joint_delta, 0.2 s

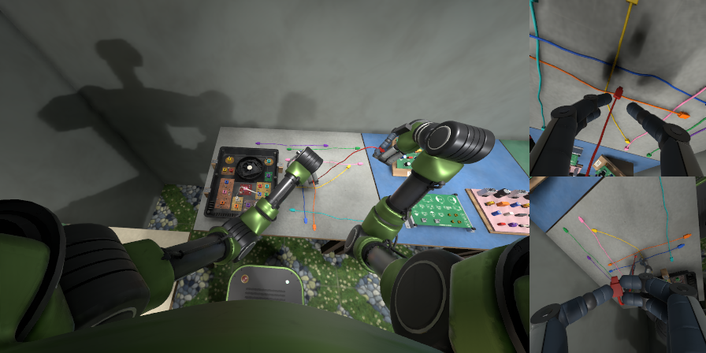R joints 26 21 137 16 -104 -162, 514 -346 317, 32 24 -92, -88 43 -20, 8, tips 0 -14 129, 12 11 130, -12 12 130. L joints -40 24 83 -21 -73 -116, 557 -178 67, 2 -34 -94, 96 27 -7, 28, tips 0 21 146, 12 -16 147, -12 -31 147. Torso joints 601. Base. Camera 102 2 792, 52 3 -85, 6 -100 0

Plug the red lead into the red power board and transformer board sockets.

R500500500500500500492t500503498i500496498m500496497 L478499435442567579501t500501500i500500500m500500499 B500500500
